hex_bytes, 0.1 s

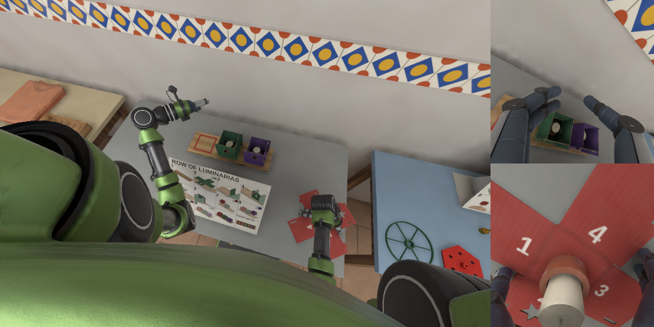R 356 907 136, 0 100 1, -87 0 50, 126, tips 0 -93 133, 12 93 134, -12 92 134. L -182 572 559, 41 54 73, 85 -51 -11, 33, tips 0 26 145, 12 -24 146, -12 -24 146. Base. Camera 908, 0 90 45, 100 0 0

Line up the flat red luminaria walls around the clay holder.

8008008008008008000008008008008007F0806800800800800800800800800800BDE800800800800800800800800800800800800
